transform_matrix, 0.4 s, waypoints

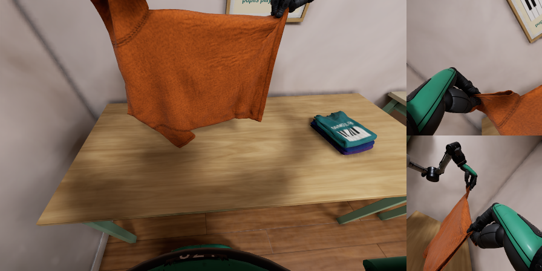R 497 -201 546, 7 56 -83, 12 82 56, 0, tips 12 46 123, 22 49 125, 4 55 127, -12 47 122, -28 49 109. L 507 160 595, 51 2 -86, -86 -6 -51, 0, tips 15 -41 125, 22 -52 126, 5 -50 125, -13 -47 121, -27 -49 109. Base. Camera 97 -6 603, 67 -5 -74, -7 -100 0
right matrix: -0.990 0.123 0.067 0.497 0.139 0.817 0.560 -0.201 0.014 0.564 -0.826 0.546; gripper: 0.000; thumb: 0.012 0.046 0.123; index: 0.022 0.049 0.125; middle: 0.004 0.055 0.127; ring: -0.012 0.047 0.122; little: -0.028 0.049 0.109
left matrix: 0.063 -0.856 0.513 0.507 -0.998 -0.061 0.021 0.160 0.014 -0.514 -0.858 0.595; gripper: 0.000; thumb: 0.015 -0.041 0.125; index: 0.022 -0.052 0.126; middle: 0.005 -0.050 0.125; ring: -0.013 -0.047 0.121; little: -0.027 -0.049 0.109
base: 0.000 0.000 0.000

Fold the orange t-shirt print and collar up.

right matrix: -0.985 0.153 0.086 0.470 0.175 0.826 0.536 -0.195 0.011 0.543 -0.840 0.549; thumb: 0.022 0.084 0.097; index: 0.018 0.025 0.112; middle: 0.005 0.038 0.118; little: -0.027 0.050 0.109
left matrix: 0.181 -0.887 0.426 0.491 -0.983 -0.173 0.058 0.164 0.022 -0.429 -0.903 0.588; gripper: 0.001; thumb: 0.022 -0.086 0.097; index: 0.018 -0.023 0.111; middle: 0.005 -0.037 0.118
